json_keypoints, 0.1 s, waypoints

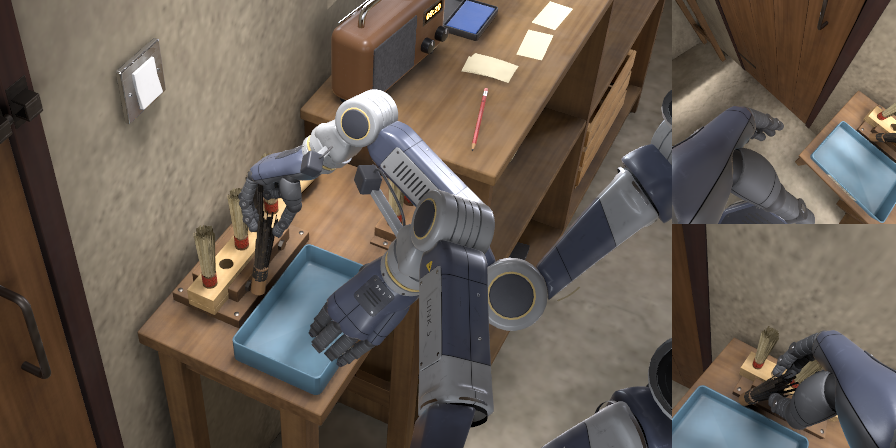R 649 -144 179, 9 27 -96, 98 -20 4, 19, tips 15 31 124, 25 65 125, 7 66 125, -10 42 56, -22 42 51. L 472 62 286, 15 -56 -81, -61 -70 37, 96, tips 15 12 123, 21 -106 124, 4 -106 125, -13 -107 122, -28 -104 102. Camera 291 884 1264, 17 -69 -71, -97 -24 0
{"right": {"points": [637.8, -176.0, 294.3, 629.5, -140.0, 178.4, 667.9, -148.1, 179.8], "thumb": [15.3, 31.2, 123.6], "index": [24.8, 65.2, 124.9], "middle": [7.1, 65.7, 125.1], "ring": [-10.4, 42.4, 55.9], "little": [-22.1, 41.9, 50.9]}, "left": {"points": [454.0, 129.8, 383.6, 436.1, 21.7, 307.8, 507.1, 102.5, 264.4], "thumb": [15.0, 12.0, 123.1], "index": [21.1, -105.7, 124.2], "middle": [4.0, -106.2, 125.3], "ring": [-12.6, -106.9, 121.6], "little": [-28.2, -104.4, 102.2]}}

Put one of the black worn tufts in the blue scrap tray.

{"right": {"points": [615.9, -190.0, 280.5, 621.4, -139.4, 171.2, 644.9, -146.0, 172.0], "thumb": [19.1, 60.2, 111.5], "index": [21.7, 49.1, 119.9], "middle": [6.0, 49.4, 118.6], "ring": [-10.7, 42.5, 55.8], "little": [-21.4, 41.1, 51.6]}, "left": {"points": [453.8, 129.3, 383.7, 435.9, 21.2, 307.8, 506.9, 102.0, 264.5]}}
